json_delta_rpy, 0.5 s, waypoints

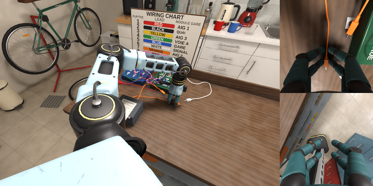R 396 -285 195, 0 0 -100, -23 -97 0, 25, tips 19 -20 131, 19 20 131, -19 20 131, -19 -20 131. L 444 441 15, 0 0 -100, 72 69 0, 6, tips 19 11 131, 19 -12 131, -19 -13 131, -19 13 131. Base. Head 66 44. Camera 85 75 534, 29 66 -69, 92 -40 0

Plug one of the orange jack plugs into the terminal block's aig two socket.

{"right": {"position": {"x": 0.1, "y": -0.2, "z": -0.1}, "rotation": {"roll": -0.1, "pitch": 0.1, "yaw": 0.0}, "thumb": {"thumb_x": 0.0, "thumb_y": -0.4, "thumb_z": -0.2}, "index": {"index_x": 0.0, "index_y": 0.6, "index_z": -0.2}, "middle": {"middle_x": 0.0, "middle_y": 0.4, "middle_z": -0.1}, "ring": {"ring_x": 0.0, "ring_y": -0.5, "ring_z": -0.1}}, "left": {"position": {"x": -0.2, "y": -0.7, "z": -3.7}, "rotation": {"roll": 0.0, "pitch": 0.2, "yaw": 0.0}, "grip": 0.00, "thumb": {"thumb_x": 0.0, "thumb_y": -8.4, "thumb_z": 0.4}, "index": {"index_x": 0.0, "index_y": 7.7, "index_z": 0.3}, "middle": {"middle_x": 0.0, "middle_y": -0.8, "middle_z": -0.9}, "ring": {"ring_x": 0.0, "ring_y": 0.7, "ring_z": -0.8}}, "base": {"forward": -0.1, "left": 0.0, "turn_left": 0.0}, "head": {"pan": -0.1, "tilt": 0.0}}
